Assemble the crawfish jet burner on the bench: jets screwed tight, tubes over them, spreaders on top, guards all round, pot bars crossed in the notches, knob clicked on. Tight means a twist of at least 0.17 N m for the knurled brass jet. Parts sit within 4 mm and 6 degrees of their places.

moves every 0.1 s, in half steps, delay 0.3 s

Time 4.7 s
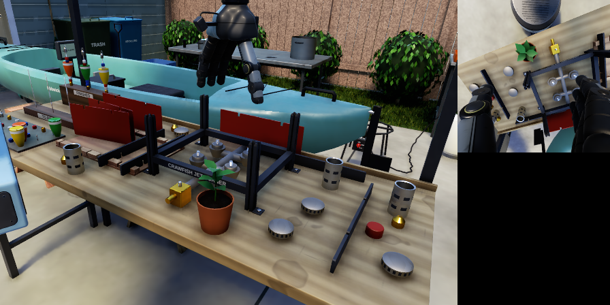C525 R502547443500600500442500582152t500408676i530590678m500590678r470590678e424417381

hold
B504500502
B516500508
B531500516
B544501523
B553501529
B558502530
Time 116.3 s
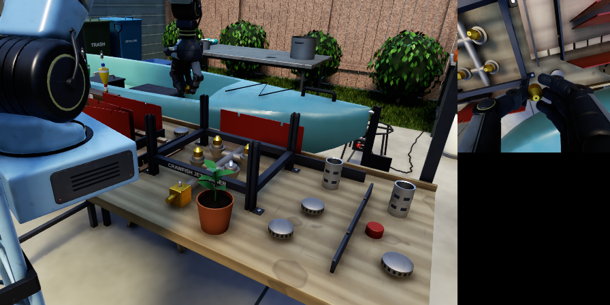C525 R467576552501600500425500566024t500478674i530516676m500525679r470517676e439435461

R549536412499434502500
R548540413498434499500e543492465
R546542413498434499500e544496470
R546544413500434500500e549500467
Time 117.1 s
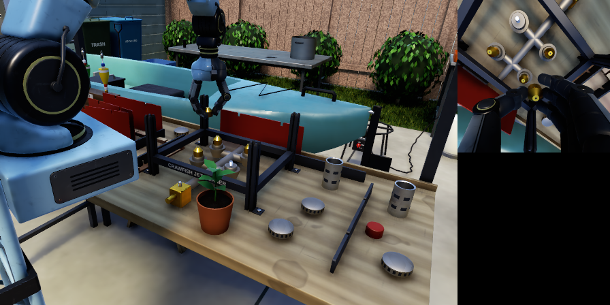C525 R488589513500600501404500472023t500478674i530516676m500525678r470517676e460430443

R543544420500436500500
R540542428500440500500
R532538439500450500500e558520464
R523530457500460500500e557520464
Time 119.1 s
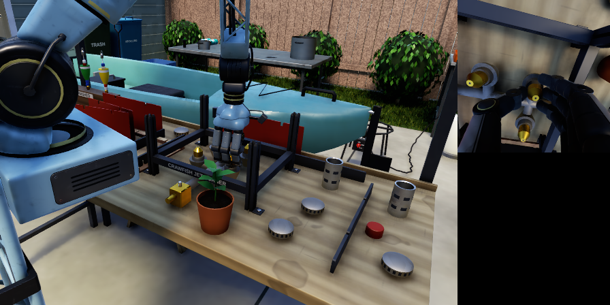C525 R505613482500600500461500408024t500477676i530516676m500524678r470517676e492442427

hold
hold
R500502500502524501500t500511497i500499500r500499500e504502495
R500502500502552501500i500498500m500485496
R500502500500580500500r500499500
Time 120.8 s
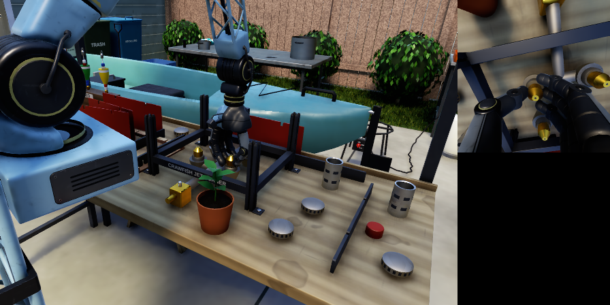C525 R505614480500600501447499585023t500479676i530513676m500525678r470515676e474438444

R496502500497610501500e453504544
R496502500500610500500
R496502500500610500500
R497502501499612502500
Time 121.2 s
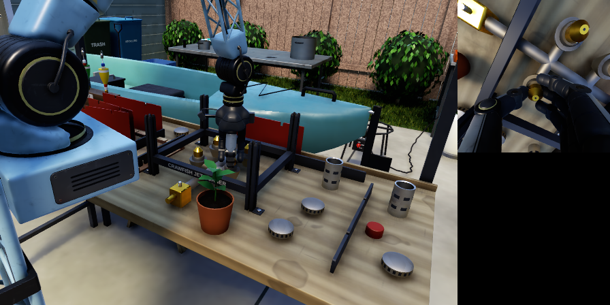C525 R504614481500600501535500594023t500479676i530513676m500525678r470515676e466438451

R497502503497612501500
R497502503497610501500
R497502503500610500500e450516547
R497502503500608500500
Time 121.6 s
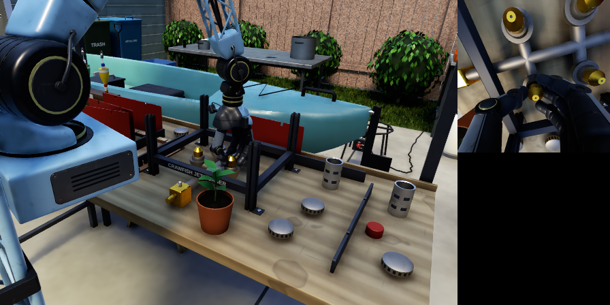C525 R504614481500600501593500538023t500479676i530513676m500526678r470515676e458439458

R497502503499606502500
R499502504499604502500t500509497m500481495r500499500
R499502504499602502500
R499502502499600502500
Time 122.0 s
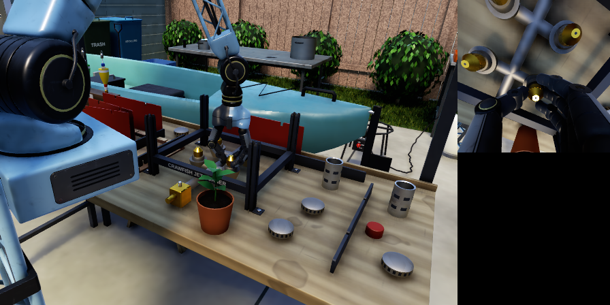C525 R504614482500600501595500469023t500479675i530513676m500526678r470515676e448443467

R499502502499598502500
R499502502499596502500e458530537
R499502502500596500500
R499502502502596501500
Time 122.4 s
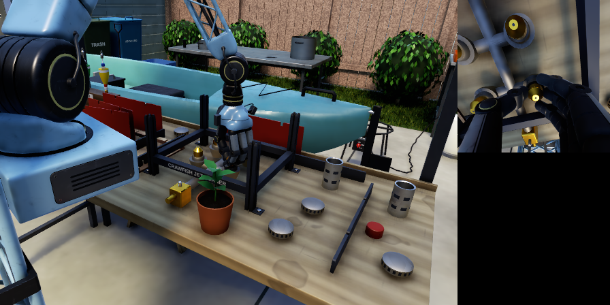C525 R504614482500600500549500413023t500479676i530513676m500526679r470514676e440447475

R501502503502594501500
R501502503501592503500t500509497m500483495e466532532
R499502502500592500500t500504499m500492498
R499502502500592500500t500500499m500500501
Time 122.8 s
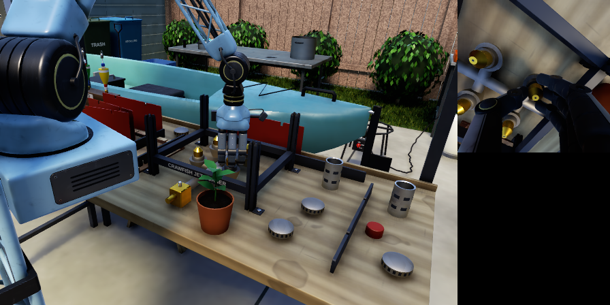C525 R505614482500600500481500402023t500479676i530513676m500525679r470514676e432453482

R500502500502592501500t500499500i500501500m500501500r500501500
R502504501502590501500e476530525
R500502500500588500500t500499500i500502500m500501500r500502500
R501502498500578500500t500498500i500503500m500502500r500503500
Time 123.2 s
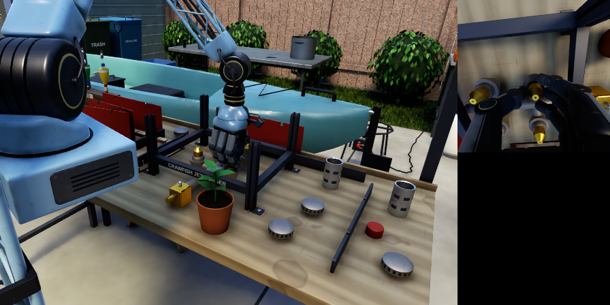C525 R505614482500600500424500435026t500477676i530513676m500527679r470514676e426460488

R501500498500566500500t500493500i500508501m500505500r500508501
R501500498500542500500t500489499i500513501m500509499r500512501
R500500500500516500500t500492499i500511501m500505499r500511501
Rt500496500i500508501m500501499r500507501
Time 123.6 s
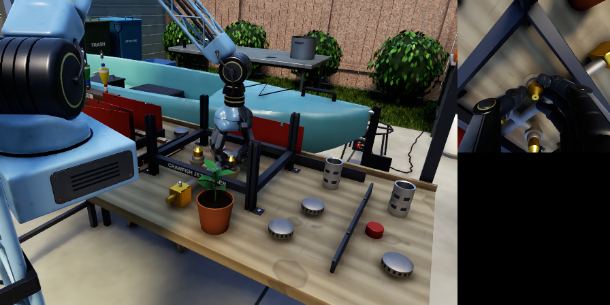C525 R505614482500600500401500488031t500475676i530517676m500529679r470518676e421465492

R503500499m500498500r500504501
Rm500497500
Rm500497500
R500500500500490500500m500497500
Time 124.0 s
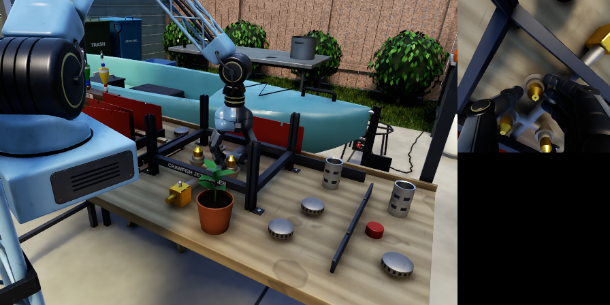C525 R505614481500600500400500495043t500467676i530529678m500534678r470529678e421465492

R498498499500468500500e503494497
R497498501500446500500
R497500501500426500500
R498500499500416500500e523474479
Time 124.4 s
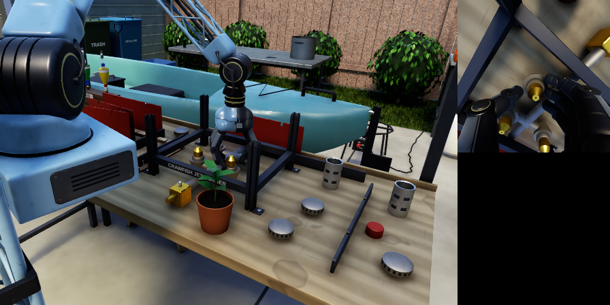C525 R505614481500600500401500485040t500467676i530529678m500530678r470530678e421465492

R498500499500412500500
R496500500501412498500e524472477
R498498499503412499500
R501498498500412500500
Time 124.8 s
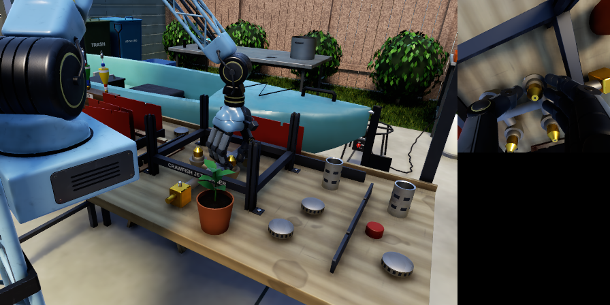C525 R505614482500600500433500426039t500467676i530529678m500530678r470530678e426459488

R501500498500412500500e528478477
R498500499500410500500
R497498501500408500500
R500498500500408500500
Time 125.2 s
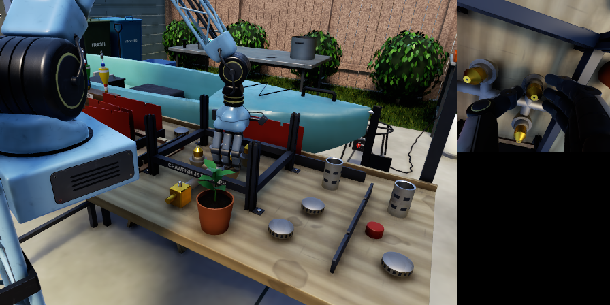C525 R505614481500600500484500401039t500467676i530529678m500530678r470530678e432453482

R500500500500406500500
R500500500500402500500e538476467
R500500500503400499500
R498500499502398501500
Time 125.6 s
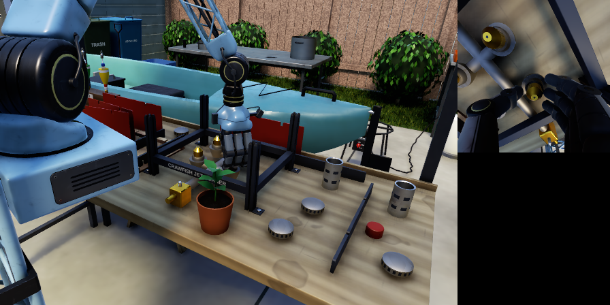C525 R504614482500600500552500414039t500467676i530529678m500530678r470530678e440448476

R499498497500396500500e539482466
R498500499500396500500
R500500500500396500500
R503498499500394500500
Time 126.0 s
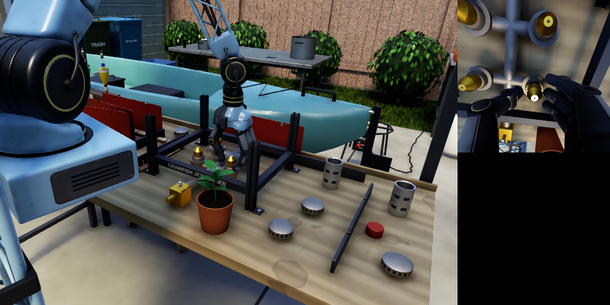C525 R504614481500600500599500484039t500467676i530529678m500530678r470530678e449443468

R501498498500394500500
R500500500502394501500
R498500499502396501500
R501500498500396500500e533494470
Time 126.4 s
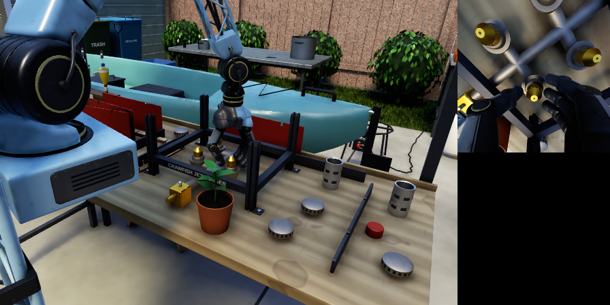C525 R504614482500600500580500559039t500467676i530529678m500530678r470530678e457440460

R501500498500394500500
R500500500500394500500
R503498499500396500500
R501498498500396500500
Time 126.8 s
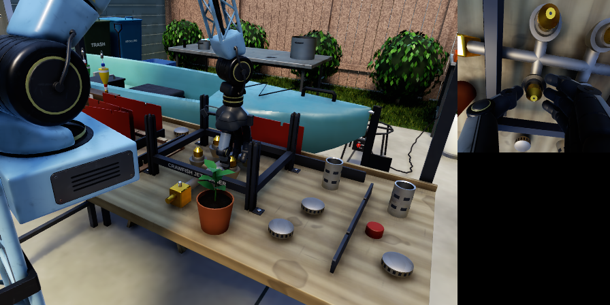C525 R504614481500600500524500597039t500467676i530529678m500530678r470530678e465439453

R500500500500394500500
R501502498500394500500e532502472
R503500499500396500500
R500500500500396500500
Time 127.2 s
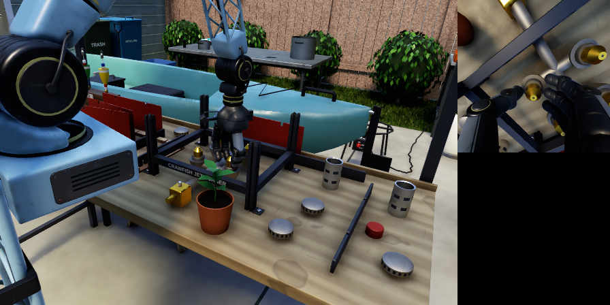C525 R504614481500600500447500585039t500467676i530529678m500530678r470530678e473438446

R500500500500394500500
R500500500502394501500t500503500i500497500m500497500r500497500
R502498501502396501500t500505500i500496500m500495500r500495500e534506466
R503500499500406500500t500505500i500496500m500495500
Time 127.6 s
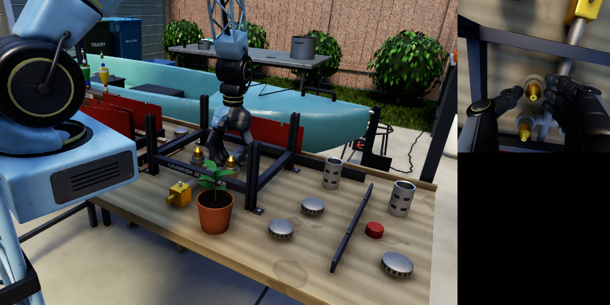C525 R504614481500600500402500521039t500467676i530529678m500530678r470530678e480439439

R500500500500424500500t500501500i500501500m500499500r500501500
R500500500500452500500t500504499i500498500m500498500r500498500
R500500500500480500500t500501500i500499500r500499500
Rt500503500i500499500
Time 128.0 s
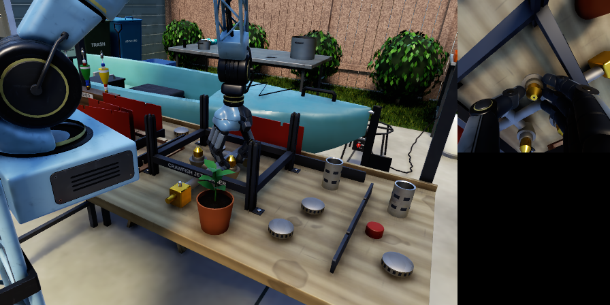C525 R505614481500600500414500450030t500472676i530526678m500525678r470526678e487440432

Rt500507498i500497499m500496499r500497499
Rt500510497i500496499m500495499r500495499
R501500498500514500500t500511496i500494498m500493498r500494498
R500500500500536500500t500511496
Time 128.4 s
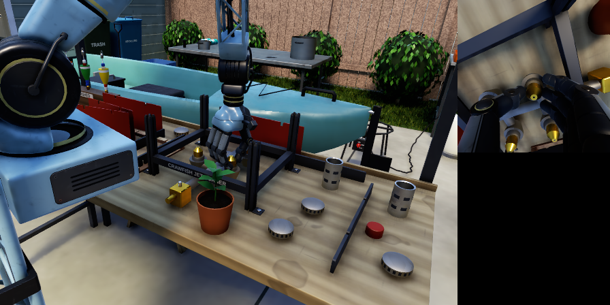C525 R504614481500600500416500446027t500474675i530525678m500524678r470524678e488441432

R501498498500564500500t500511496i500496499m500490497r500496499
R501498496500588500500i500497500
R501498496500602500500
R501498496500606500500t500511496m500489497r500499500
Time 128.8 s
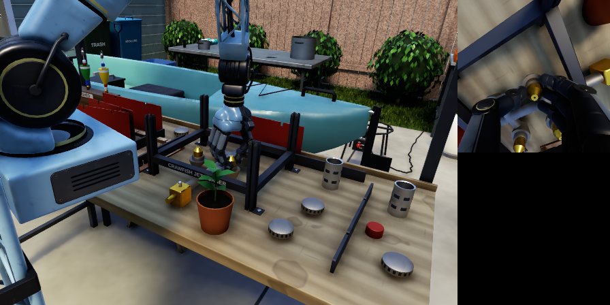C525 R505614481500600500405500469024t500477675i530519676m500525678r470519676e486440434

R501498496500608500500t500511497i500499500r500499500
R500498496500606500500i500499500m500488497
R497498497500606500500m500487497r500499500
R495500496498606499500
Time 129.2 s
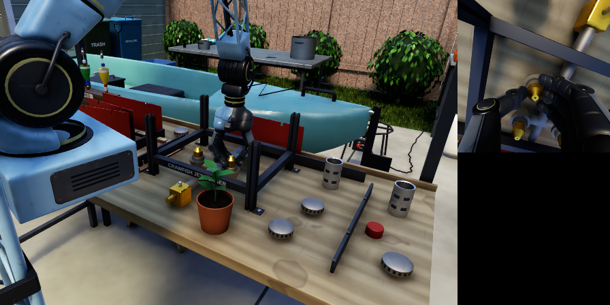C525 R505614481499600500411499545024t500478674i530517676m500525678r470517676e479439440

R494500498498606499500t500511496i500498500m500486496r500498500e454498542
R494500498498606499500
R494500500500606500500
R494500500500604500500
